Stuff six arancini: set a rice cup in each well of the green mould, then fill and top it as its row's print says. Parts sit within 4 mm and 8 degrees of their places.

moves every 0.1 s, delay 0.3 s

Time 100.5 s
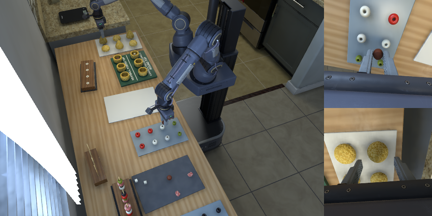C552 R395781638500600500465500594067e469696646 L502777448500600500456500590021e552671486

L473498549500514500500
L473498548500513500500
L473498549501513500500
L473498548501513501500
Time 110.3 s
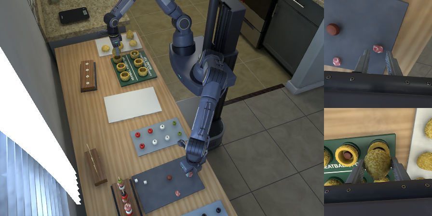C552 R428777583500600500465500593054e479680629 L536792380500600500585500553033e560706450

L500499502
hold
hold
R500505501500499500500 L501502501
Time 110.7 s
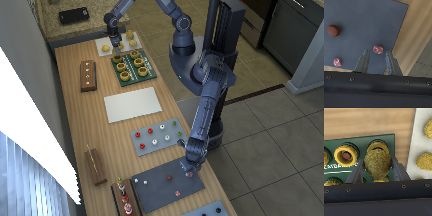C552 R428777583500600500465500594054e479680629 L536791381500600500585500553033e560705450

R500512501 L501505501500499500500
R501518501 L501510501
R501520501 L501511501
R501516501 L501509501
R501510502 L501506501
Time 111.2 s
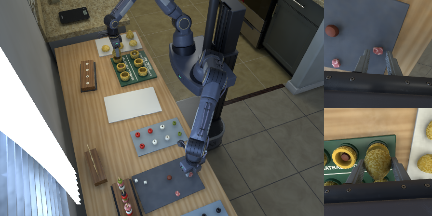C552 R428782583500600500464500593054e477681628 L536794381500600500584500554033e560706450

R501504502
R500501501
hold
R500499501500500500512 L500499501500500500487
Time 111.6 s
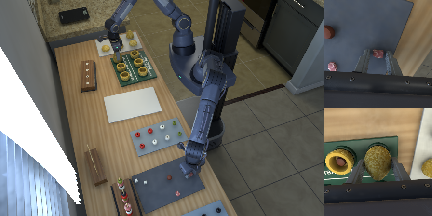C552 R428787583500600500464500593054e475683627 L536797381500600500584500554033e560708449

hold
hold
hold
L501499501
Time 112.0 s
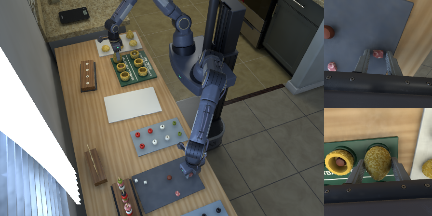C552 R428787583500600500464500593054e475683627 L536797381500600500584500554033e560708449

hold
hold
hold
R501500501
hold
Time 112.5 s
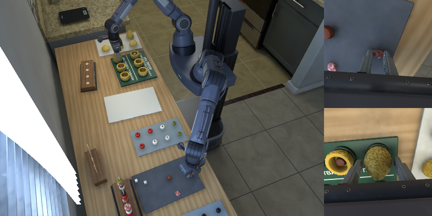C552 R428787583500600500464500593066e475683627 L536797381500600500584500554021e560708449

L501500502
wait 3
R500496501 L501493502
R500492501 L500485504
R501485501 L496476514499496501500
R501479501e507494507 L491472526499492500500
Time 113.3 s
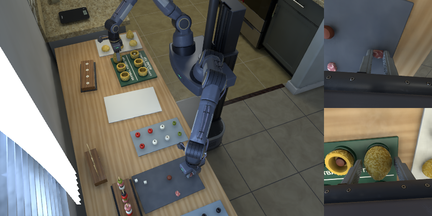C552 R428787583500600500464500593066e475683627 L536797381500600500584499554021e560708449

R501472502 L486473538500490500500
R500468502 L483479546500490500500
R499465503 L482484551500490500500
R496469507 L482487551501490500500
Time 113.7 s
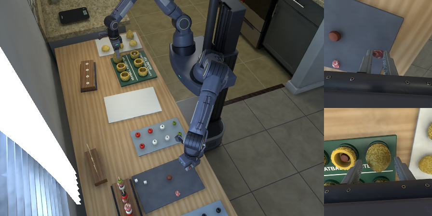C552 R428778583500600500464500593066e478681629 L533787390500600500579500561021e561695456

R489484516 L481489551501490500500
R482500524 L481491551500491500500
R478511529 L481492552500491500500
R479514529 L481493552501490500500
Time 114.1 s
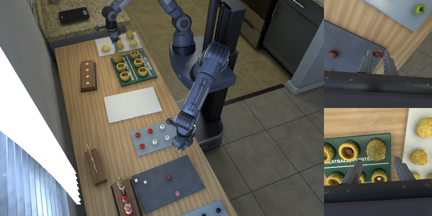C552 R425767586500600500464500593066e482678631 L525781411500600500569500573021e561682468

R479516529 L481493553501489500500
R480516527 L481494551500490500500
R480518528 L481495553500490500500
R481518528 L481496553500490500500
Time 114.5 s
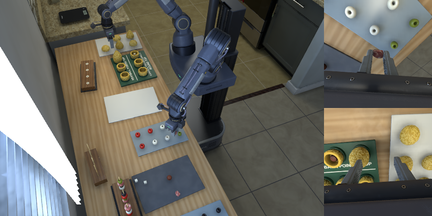C552 R416772598500600500464500593066e478682634 L516779433500600500558500582021e562674478

R482518525 L482496552501490500500
R483518522 L482497551501490500500
R486517519 L481497552501490500500
R490515515 L481497552500490500500
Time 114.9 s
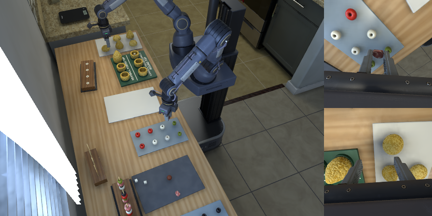C552 R408780609501600500464500593066e473688637 L508777455500600499546501589021e562670485

R494511509 L481498551500490501500
R497506505 L481499551501490501500
R500503502 L481499551501490500500
L482498551500490500500
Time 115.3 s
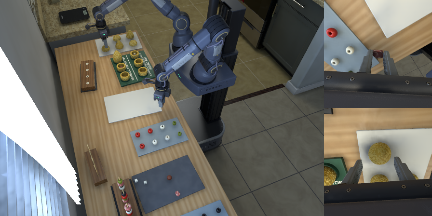C552 R403787616500600500464500593066e469693638 L500776477500600499532501595021e560668489

L482499553500490500500
R501499500 L482499551501490500500
L481499551501490500500
L481500550501490500500
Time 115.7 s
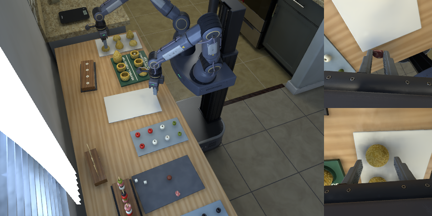C552 R402788616500600500464500593066e469693638 L492776499500600499518501598021e552668493

L481500552500490501500
L482500552500490501500
L482500551500490500500
L481501551501489500500
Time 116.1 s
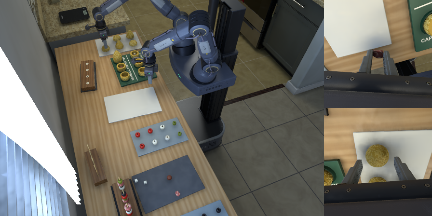C552 R402788616500600500464500593066e469693638 L483776521500600499503501600021e541668500

L481502551501490501500
L482502551501490501500
L482502552500490500500
L481503551500490500500
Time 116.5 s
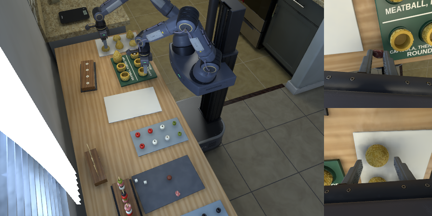C552 R402788616500600500464500593066e469693638 L475776543500600499488501599021e529671512

L483503547501490501500
L486504541501491501500
L490504529
L493504519500498500500
